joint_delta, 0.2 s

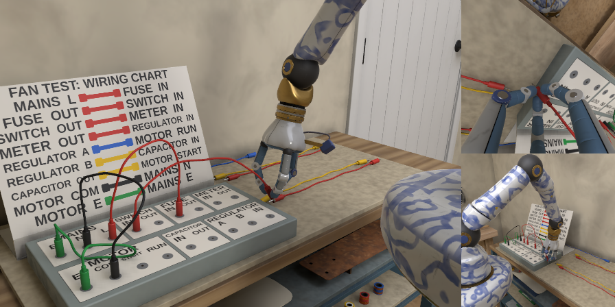R joints 18 47 20 108 3 29 -96, 502 49 73, 0 27 -96, 1 96 27, 10, tips 0 -11 145, 13 6 146, -12 6 146. Torso joints 591. Base. Camera -110 663 461, 73 -60 -34, -63 -77 0

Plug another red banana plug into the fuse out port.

R492506499498500494505490t500499500i497500499m503500499 B500500500
